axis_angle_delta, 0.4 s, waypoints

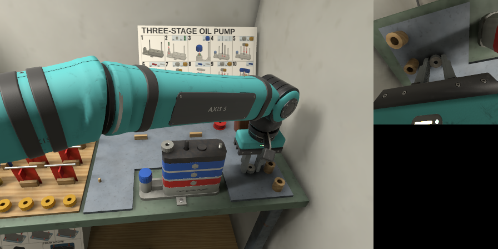R 791 -159 16, 0 0 -100, -79 61 0, 27. Camera 337 -333 512, 57 53 -63, 71 -70 5

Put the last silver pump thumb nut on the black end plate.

position: -0.3 0.1 3.4; rotation: 0.02 0.03 1.00 3.1; gripper: 1.8
